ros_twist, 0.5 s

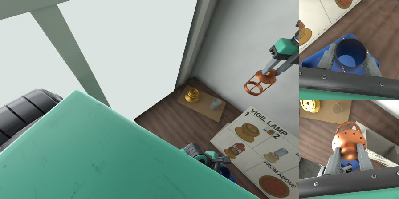R 668 -172 424, 0 0 -100, 34 -94 0, 31. L 324 -238 94, 15 -79 -59, -98 -19 0, 50. Base. Camera 114 35 791, 46 29 -84, 53 -85 0

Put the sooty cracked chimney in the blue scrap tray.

right_twist: {linear: {x: 0.000, y: 0.000, z: 0.000}, angular: {x: 0.00, y: 0.00, z: 0.00}}
right_gripper: {position: 0.001}
left_twist: {linear: {x: 0.001, y: 0.001, z: -0.055}, angular: {x: 0.00, y: 0.00, z: 0.00}}
left_gripper: {position: 0.046}
cmd_vel: {linear: {x: 0.000, y: 0.000}, angular: {z: 0.000}}
